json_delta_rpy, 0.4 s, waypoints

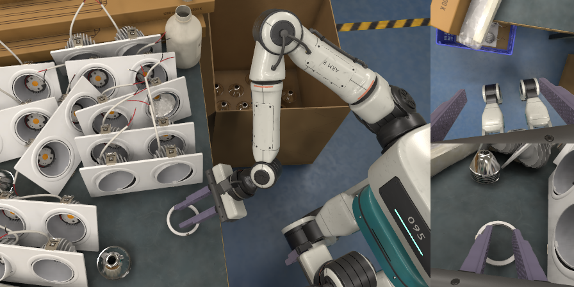R 529 -260 27, 74 -8 -67, -12 -99 0, 35. L 369 22 178, 0 0 -100, 0 -100 0, 128. Camera 624 0 1117, -21 -34 -92, -91 40 6

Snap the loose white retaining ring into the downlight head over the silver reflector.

{"right": {"position": {"x": -0.3, "y": 1.1, "z": -10.3}, "rotation": {"roll": 0.1, "pitch": 0.2, "yaw": -0.2}}, "left": {"position": {"x": 0.0, "y": 0.2, "z": 0.0}}}
